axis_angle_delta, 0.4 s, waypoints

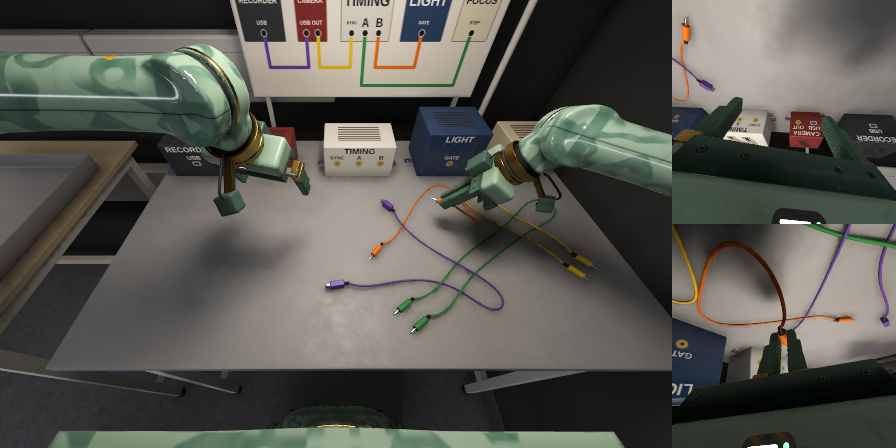R 521 -230 84, 22 47 -85, -91 42 -1, 10. L 496 112 158, 41 -10 -90, 26 97 1, 110. Base. Head 0 52. Camera 162 0 463, 61 0 -79, 0 -100 0

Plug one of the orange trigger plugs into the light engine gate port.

right position: 3.7 -4.7 0.1; rotation: 0.00 -0.02 -1.00 29.9; gripper: 0.0
base: 0.0 0.0 0.0
